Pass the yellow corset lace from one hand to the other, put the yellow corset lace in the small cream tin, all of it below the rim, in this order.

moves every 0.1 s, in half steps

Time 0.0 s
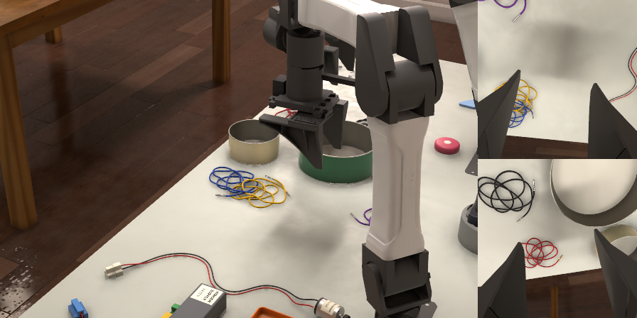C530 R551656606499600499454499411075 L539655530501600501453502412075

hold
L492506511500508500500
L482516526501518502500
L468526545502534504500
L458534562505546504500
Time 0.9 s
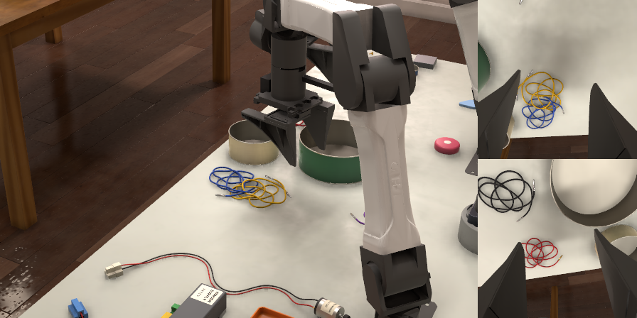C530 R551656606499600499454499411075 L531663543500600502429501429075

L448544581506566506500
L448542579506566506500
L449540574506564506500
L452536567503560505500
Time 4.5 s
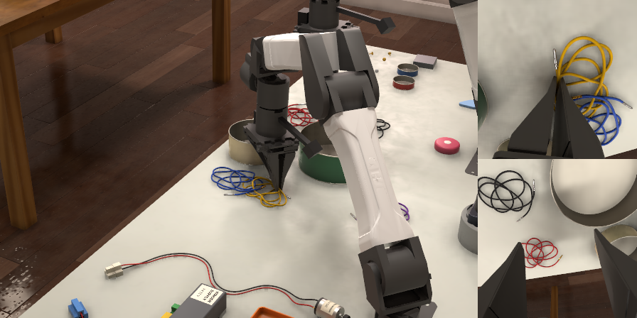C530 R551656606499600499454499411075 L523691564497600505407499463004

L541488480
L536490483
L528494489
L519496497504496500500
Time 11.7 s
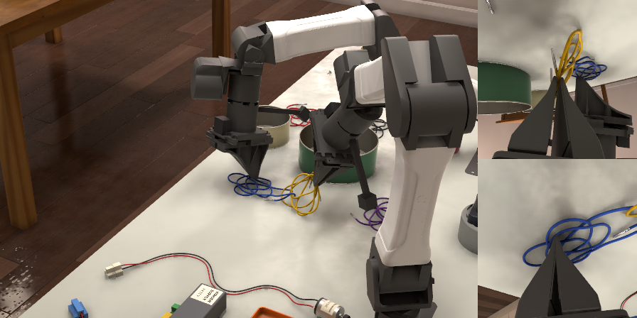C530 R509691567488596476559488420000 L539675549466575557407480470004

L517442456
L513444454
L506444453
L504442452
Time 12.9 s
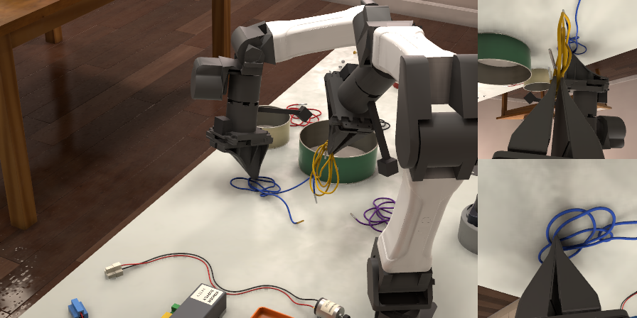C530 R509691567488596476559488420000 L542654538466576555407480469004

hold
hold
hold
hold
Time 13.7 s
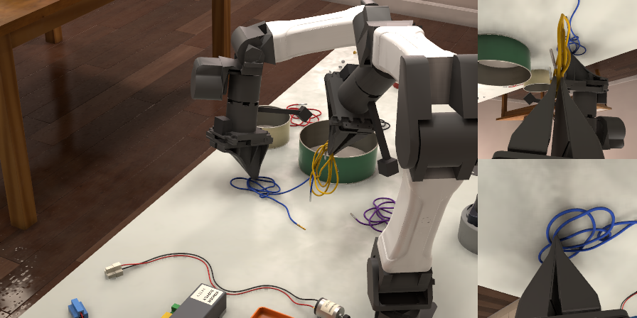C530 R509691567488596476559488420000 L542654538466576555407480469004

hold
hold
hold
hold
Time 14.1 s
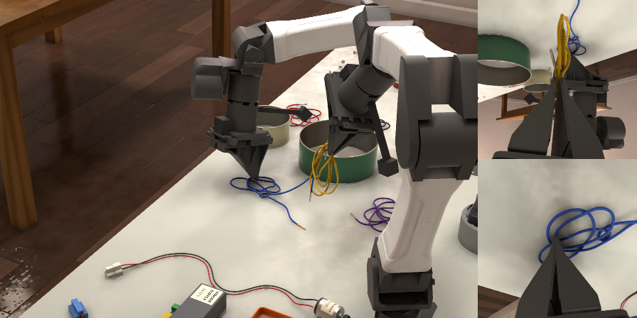C530 R509691567488596476559488420000 L542654538466576555407480469004

hold
hold
hold
hold
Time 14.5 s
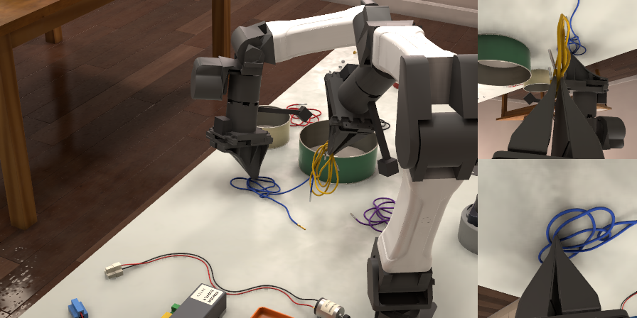C530 R509691567488596476559488420000 L542654538466576555407480469004

hold
hold
hold
hold
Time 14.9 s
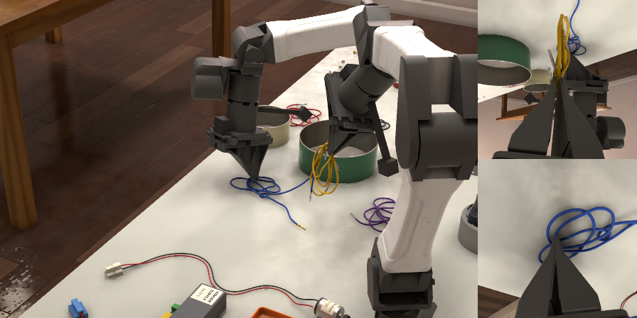C530 R509691567488596476559488420000 L542654538466576555407480469004

hold
hold
hold
hold
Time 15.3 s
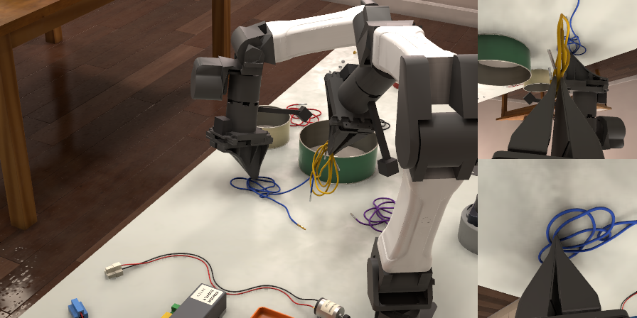C530 R508691567488596476559488420000 L542654538466576555407480469004

hold
hold
hold
hold
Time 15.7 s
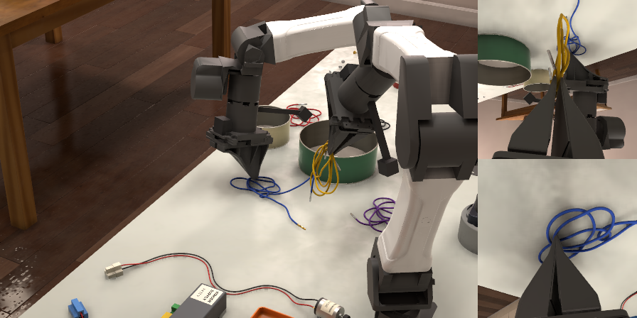C530 R508691567488596476559488420000 L542654538466576555407480469004

hold
hold
hold
hold
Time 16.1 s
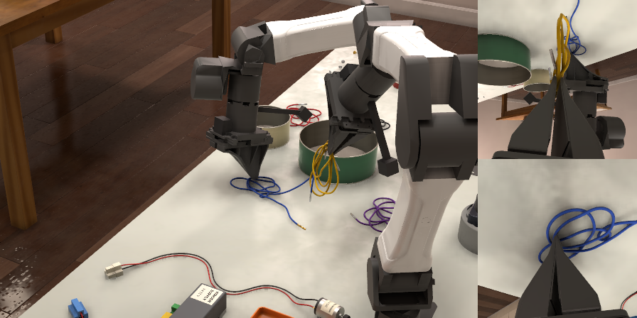C530 R508691567488596476559488420000 L542654538466576555407480469004

hold
hold
hold
hold
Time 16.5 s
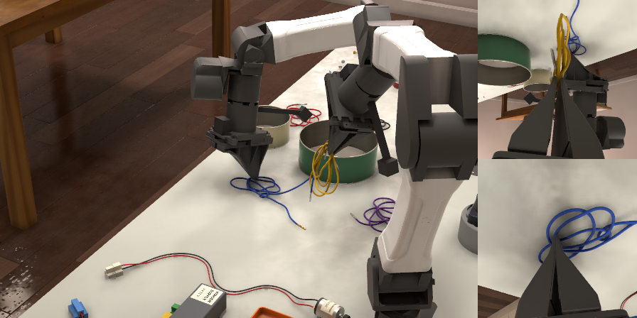C530 R508691567488596476559488420000 L542654538466576555407480469004

hold
hold
hold
hold
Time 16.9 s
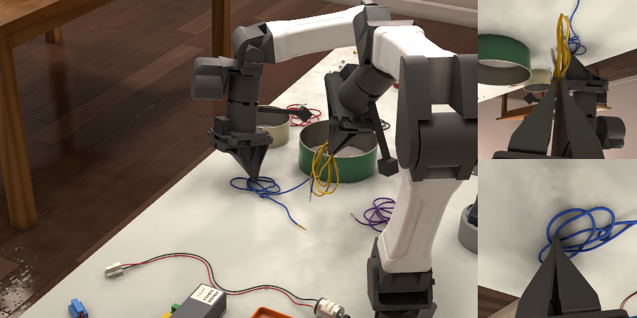C530 R508691567488596476559488420000 L542654538466576555407480469004

hold
hold
hold
hold
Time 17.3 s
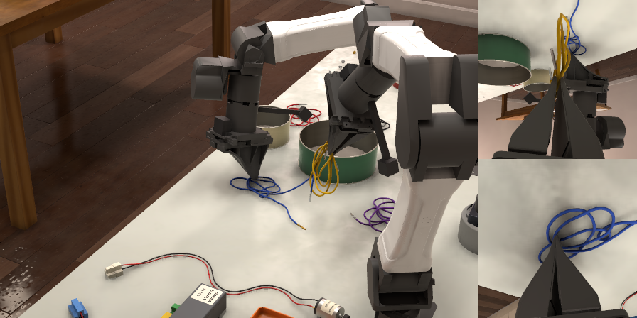C530 R508691567488596476559488420000 L542654538466576555407480469004

hold
hold
hold
hold
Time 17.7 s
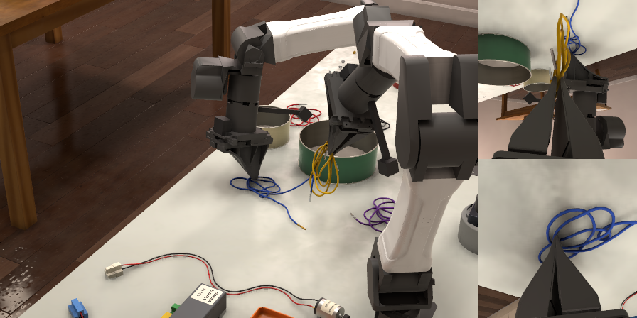C530 R508691567488596476559488420000 L542654538466576555407480469004

hold
R489502501502500504500 L487498498501502502500
R480502504505500509500 L478498501501504502500
R466502509510498515500 L463498504503508501500
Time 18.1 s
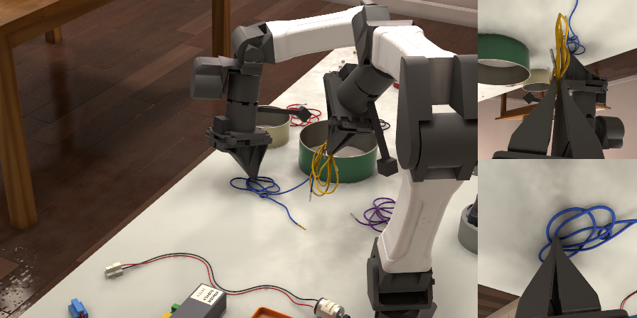C530 R508690567487596476559488420000 L541654538465576555407480468004

R454502516516496521500 L456498511504514500500
R444502522521494525500 L451498515506518499500
R439500526523494529500 L449496519508522498500
R437500530524492530500 L450496521508524498500
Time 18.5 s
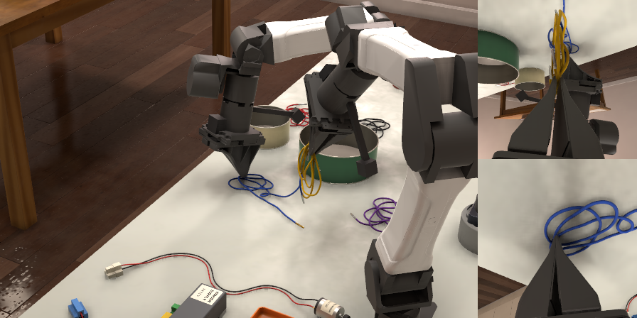C530 R502690569479596482560498420000 L533654537466576556407481470004

R437500530524492530500 L451498522508526498500
R439498526523492529500 L458496523508524498500
R440498524520494528500 L464492522509524500500
R449498519515496524500 L469490519510524497500
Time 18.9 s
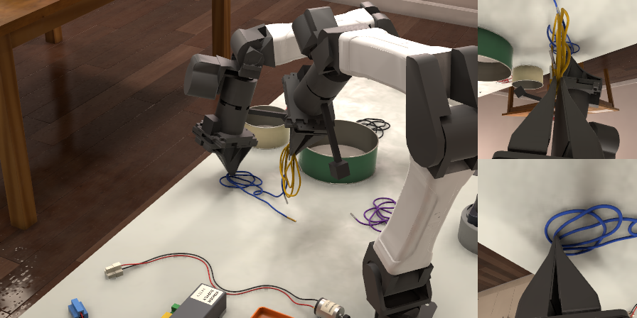C530 R496690572470595490562512422000 L525655539471575559405483476004

R465498515510496518500 L469490515510528497500
R481482511499494514500 L460492510509532495500
R490460508486490517500 L454492507508538493500
R494440506477488520500 L455492504508540493500
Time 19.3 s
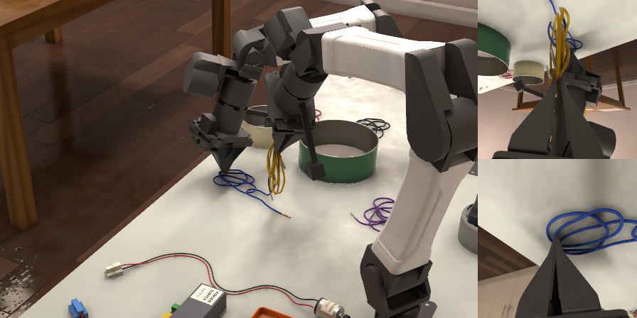C530 R494689574465593492562517423000 L517654539478574564403486483004

R492428498469486522500 L465492503508540493500
R485442490472486520500 L488496502
R485462485
hold
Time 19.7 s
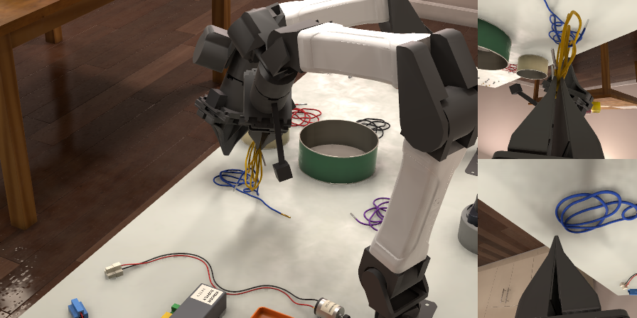C530 R494681576458589480564513424000 L511653539487572568401488494004

R492490489
hold
hold
R499488487493488504540 L489498504500512496500
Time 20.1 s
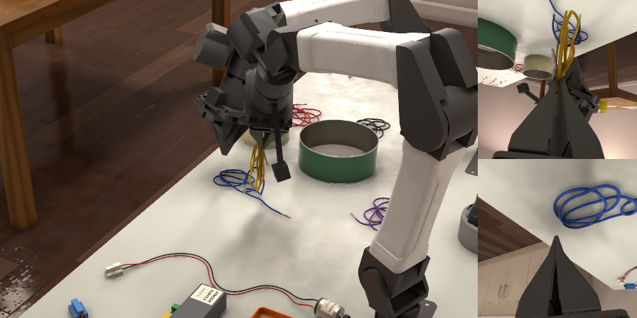C530 R494681575458588478565512425000 L512653539490572569401488497004

R507484476489480506540 L467494507502520495500
R518478463483468507540 L441490514502532492500
R525474450479456507529 L427488517506544490500
R526470440475448509500 L431488515505548488500
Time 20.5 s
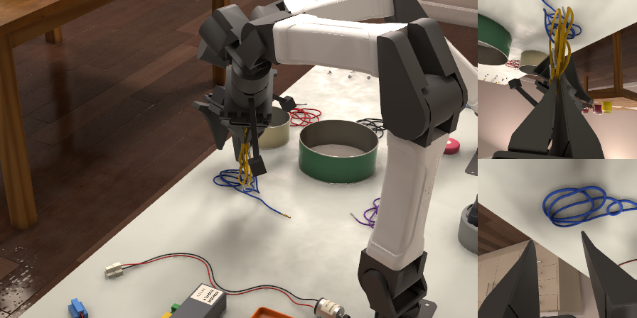C530 R497679572460586470571509431051 L502652541495572569401490503004

R525470429472442511500 L447490511505546488500
R522476415468442513500 L478494505503538489500
R513484404466446517500 L504498500
R502496399464454517500
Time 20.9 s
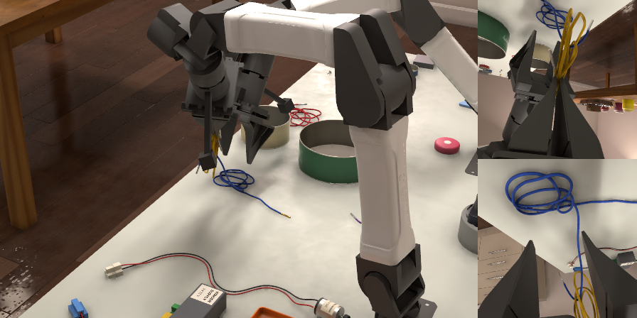C530 R500677563467581451586504449051 L493650543508570571402492519004

R488502404465462519500
R480502418469470519500
R478504435475478516500
R482504455482484512500
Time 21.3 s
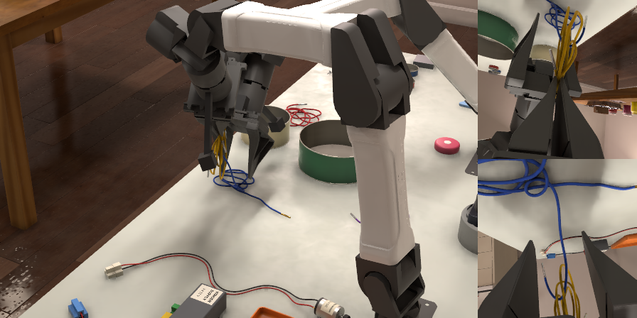C530 R500679551471571436592504461051 L495650542512571570403494522003

R486500471
hold
hold
hold
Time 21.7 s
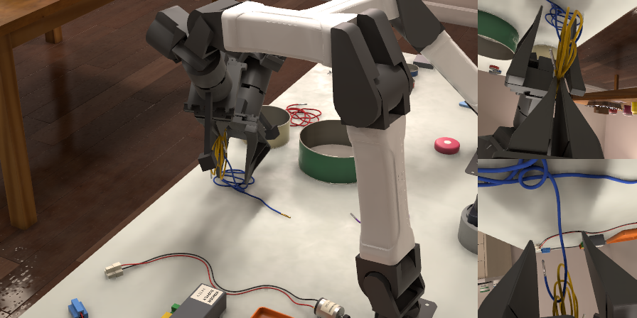C530 R499679548471568432593505464051 L495650542512571570403494523003

hold
hold
R497500495497498504460 L499500494
R497500495497498504460 L495502487
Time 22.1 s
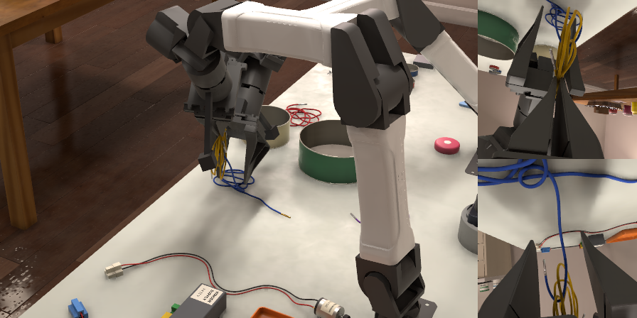C530 R498679548471567432593505464038 L494650542512571570403494522003

R497500495497498504462 L495502487
L499502489
R495494496
hold
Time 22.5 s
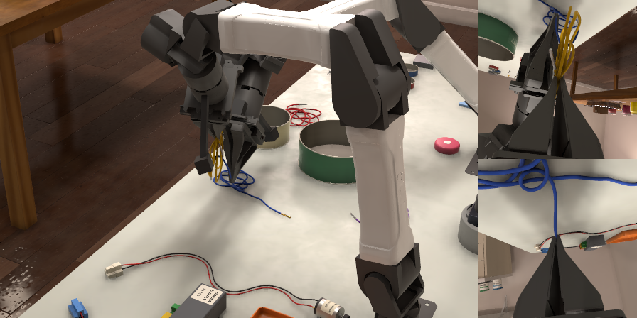C530 R498679548470567432593505464001 L493651540512571570403494522003

hold
L504498500
L504486491503504501500
L502470478504504503500
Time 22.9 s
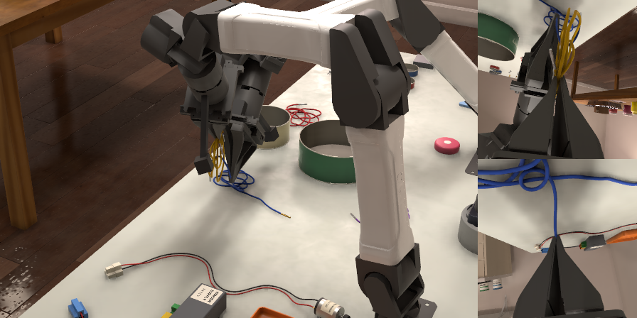C530 R498679548470567432593505464001 L493650540512571570403494523003

L502452467506504506500
L505438456507504508500
L510432451507504508500
L512430448507504508500
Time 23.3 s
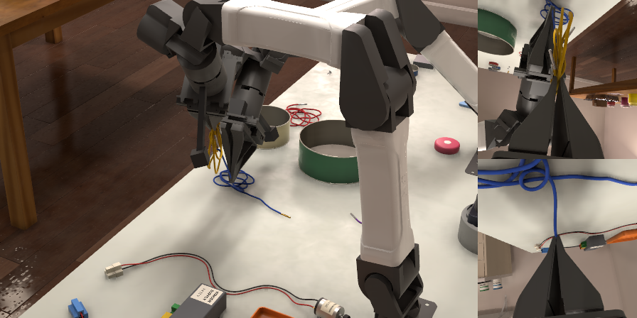C530 R498679548470567432593505464001 L491643535508569572403489522003

L513430445507506508500
L513430445506506506500
L513436449506506506500
L517446456505508504500
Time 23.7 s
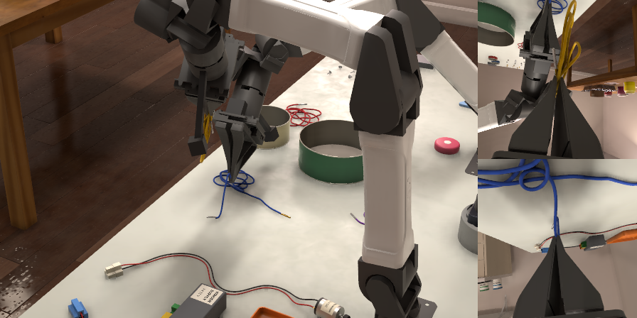C530 R498679548470567432593505464001 L490632527504567574404483520003

L519464469
hold
L515490494502506499500
hold
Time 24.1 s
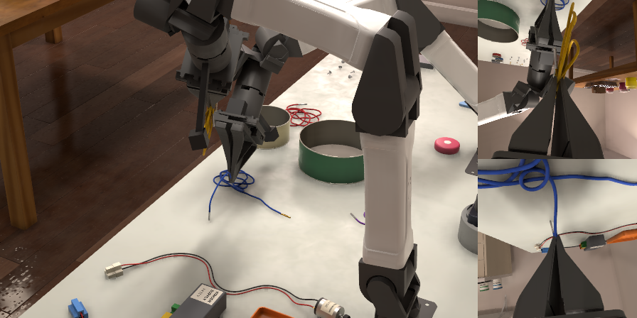C530 R498679548470567432593505464001 L492628523505567574404482522003

hold
hold
hold
R498492496500506500500
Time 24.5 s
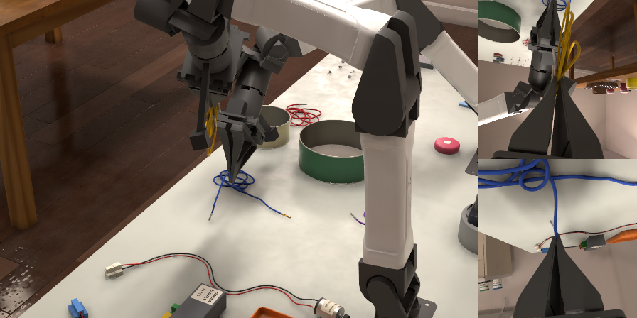C530 R498679548470567432593505464001 L492628523505567574404483522003

R499490498500516500500
R498486501503530496500
R494480506504544495500
R489478508506554494500
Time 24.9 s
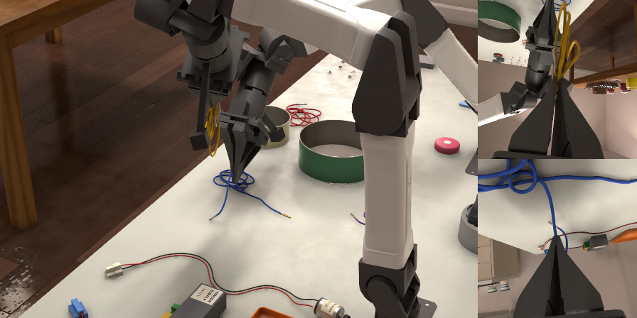C530 R500679548467568435591503458001 L492628523505567574404483522003

R486476512508562493500
R487478514508566493500
R488480516508568493500
R491484521506568494500
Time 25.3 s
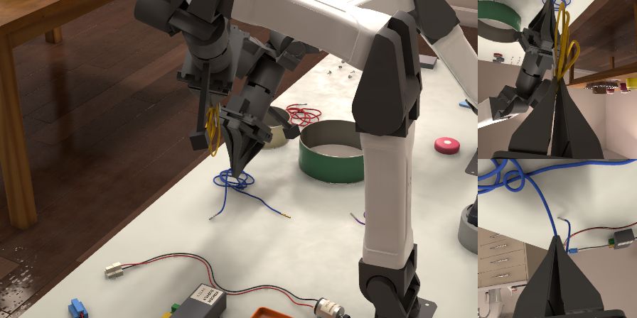C530 R500676548455572447577502437001 L492628523505567574404483522003

R494486522506568494500
R496490523503568494500
R498492522502568495500
R500494521500568496500
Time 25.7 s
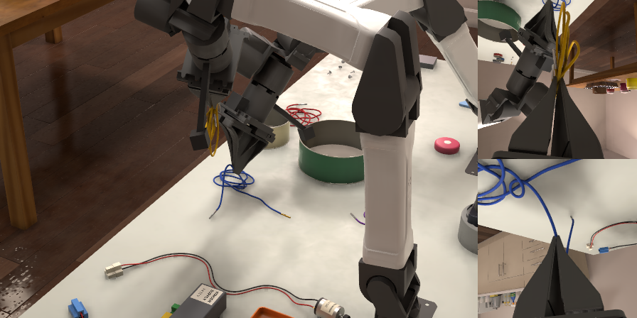C530 R500675550446576463557501418001 L492628523505567574404483522003

R501496522498570496500
R502496520498570496500
R502498520498570496500
R505502518497568495500
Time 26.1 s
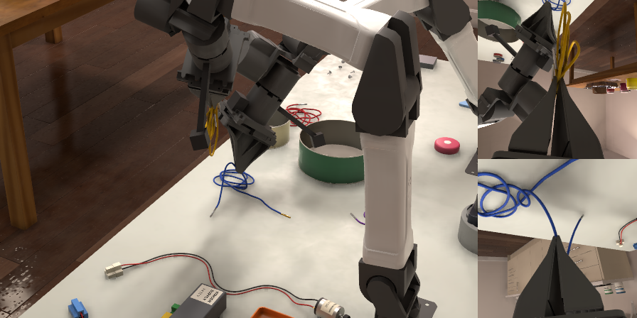C530 R501675551440577480531499405001 L492628523505567574404483522003

R513510520498564492500
R527530517499556487500
R542550514500548479500
R559564511501538472500
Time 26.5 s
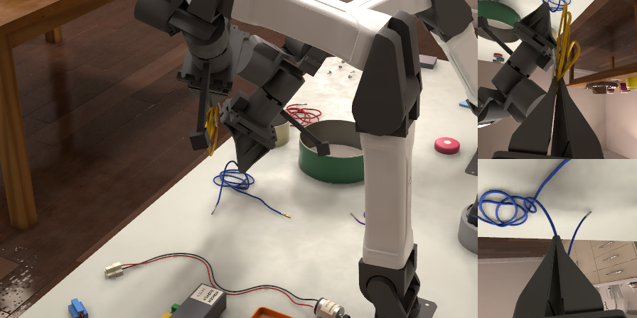C530 R503677552439579493507497400001 L492628523505567574404483522003

R569568510501528465500
R570558507500522466500
R562544505499516469500
R548532504500512475500
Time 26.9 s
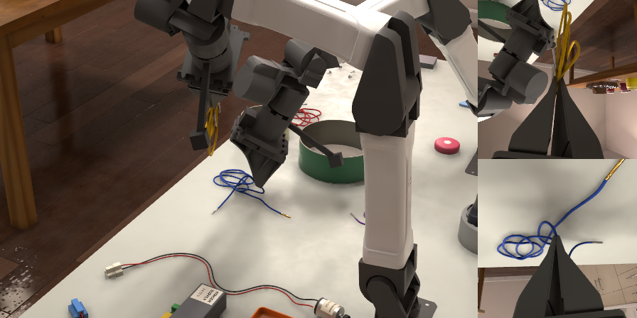C530 R511685553451587499495496400001 L492628523505567574404483522003

hold
hold
R512506498499502494500
hold
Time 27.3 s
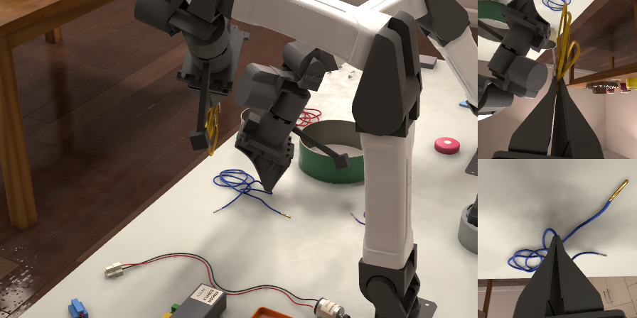C530 R515687553456590501492497400001 L492628523505567574404483522003

hold
hold
R505506497499500498540
R505506497499500498540
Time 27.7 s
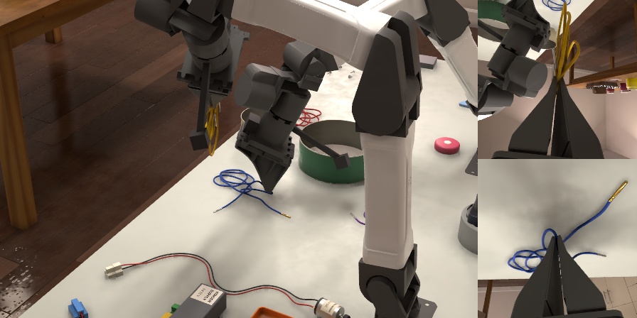C530 R515687553456590501492497400014 L492628523505567574404483522003

R508492502496494505540
R508470507493484513539
R508438511490474524500
R504414511489462534500 L505496504
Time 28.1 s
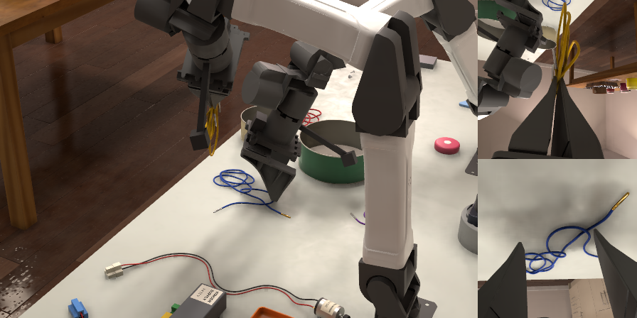C530 R518686555455589499495496400075 L492628523505567574404483522003

R501402513488456541500 L513498516502504499500
R504398516487452543500 L524502530502508499500
R506400519487450546500 L537506555500510496500
R510404522487448546500 L547510573500510496500
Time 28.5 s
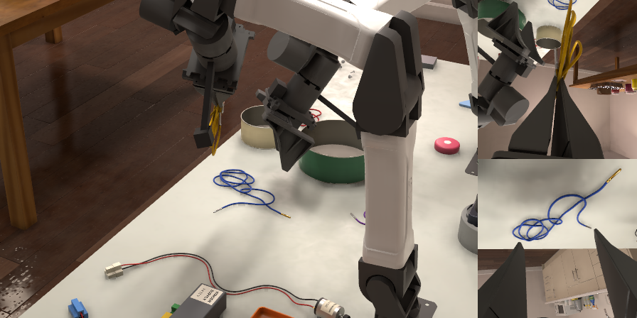C530 R521672560442580486514492401075 L495629526509567574405484526003

R513406525487448546500 L551512584498510496500
R516406525487446546500 L553514587497508495500
R518404524487446546500 L551514588497508495500
R522404524489446547500 L549518589497506495500
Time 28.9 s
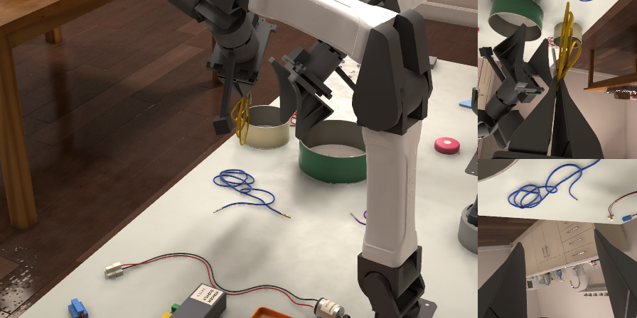C530 R524660566432566469534491406075 L505630539517567572407488534003

R524406523489444547500 L546522589496506493500
R529406523489444547500 L547522590496506493500
R530406522488444545500 L547520590497506495500
R532406521490444544500 L549518589497506495500
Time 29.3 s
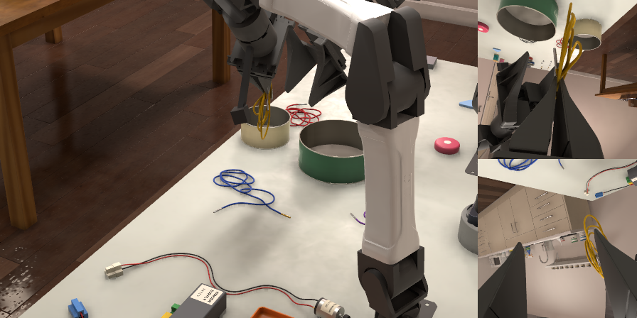C530 R528647573428550453553496415075 L515634551525568569409493540003

R533414518491446542500 L543514579497504495500
R533424514491450537500 L534510566500502496500
R527446503494460526500 L520506544
R521466493
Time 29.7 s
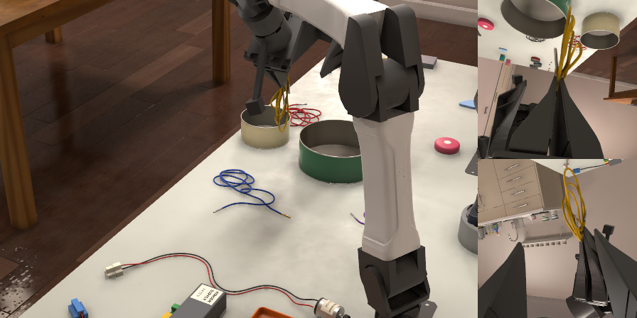C530 R531636578430536438568505427075 L522636562529568567410496544003

L501500513500498500500
hold
hold
hold
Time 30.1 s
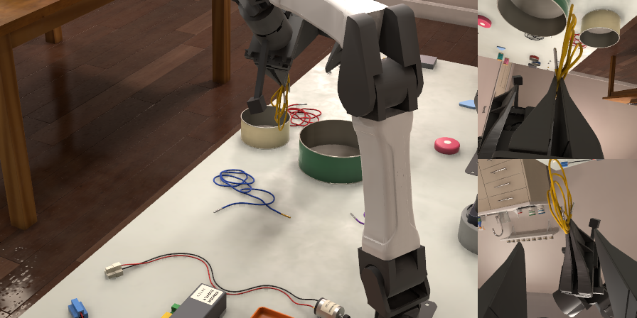C530 R532634577434533433573506432075 L522636563529568567410495543003

hold
hold
hold
hold
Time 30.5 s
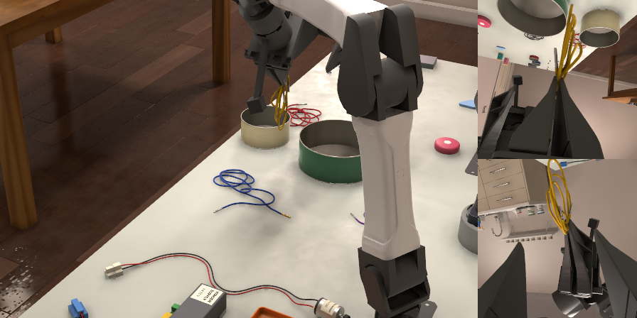C530 R533634577434533433573506432075 L522636563529568567410495543003

hold
hold
hold
hold
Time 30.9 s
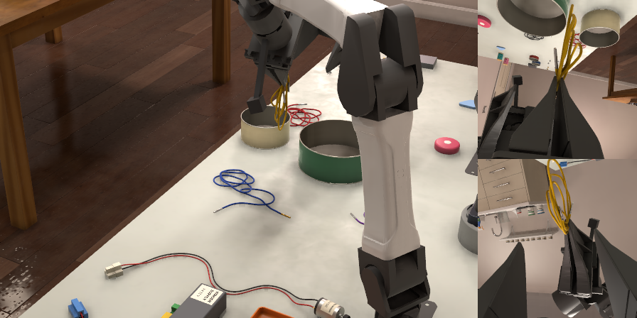C530 R533634577434533433573506432075 L522636563529568567410495543003

R492506482498494501500
R478514464496492502500
R459524445495490503500
R443528433492490507500
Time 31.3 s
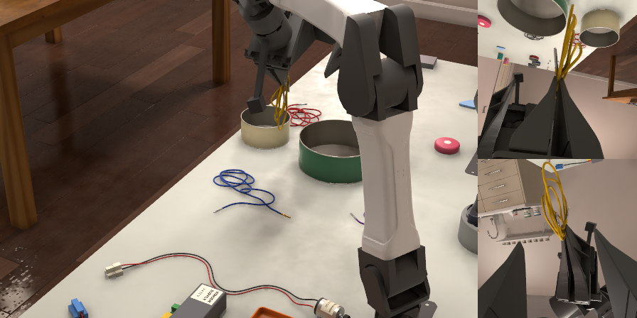C530 R531636573437533430575505435075 L522636563529568568410495543003

R439522438493492508500
R442516448494494510500
R451506461
R460498472495500512500
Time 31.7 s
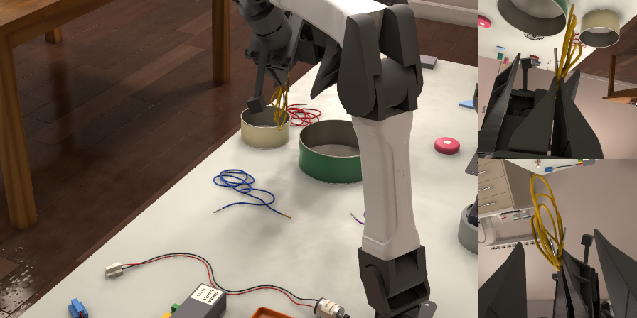C530 R524642564441531425579504439075 L522636563529568568410495543003

R471494484496502509500
R480492493497502506500
hold
hold
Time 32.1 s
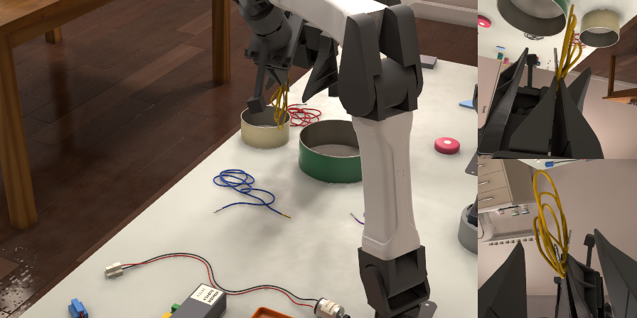C530 R521642562440528425579505439075 L522636563529568568410495543003

R493494499499502503460
R493496499499502503460
R494496501499502503460
R494496501499502503460
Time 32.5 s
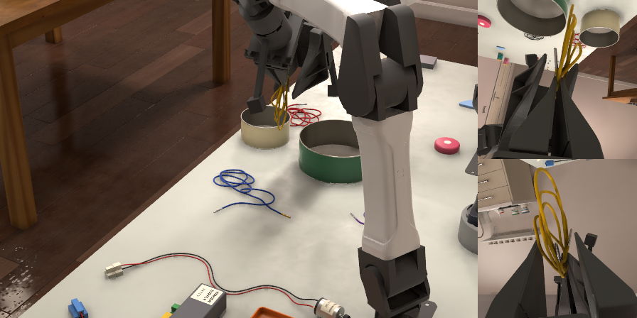C530 R521641562440528425579506439028 L522636563529568568410495543003

R494496501500502500472
hold
R496498500500502500500
hold
